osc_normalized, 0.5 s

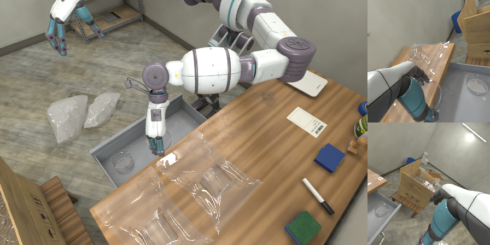R 854 67 1142, 0 0 -100, 100 0 0, 119, tips 21 -14 152, 30 130 154, 6 130 155. L 817 411 888, -9 -8 -99, -62 -78 12, 86, tips 21 -8 154, 30 -115 157, 5 -114 154. Camera 1011 772 1544, -39 -43 -81, -75 67 1

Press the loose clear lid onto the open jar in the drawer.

[-0.001, 0.003, 0.000, 0.000, 0.000, 0.000, -1.00, 0.000, 0.000, 0.000, 0.000, 0.000, 0.000, 0.000, 0.000, 0.000, 0.565, -0.404, -0.197, -0.058, 0.039, -0.116, -0.20, 0.000, 0.000, 0.000, 0.000, 0.000, 0.000, 0.000, 0.000, 0.000]
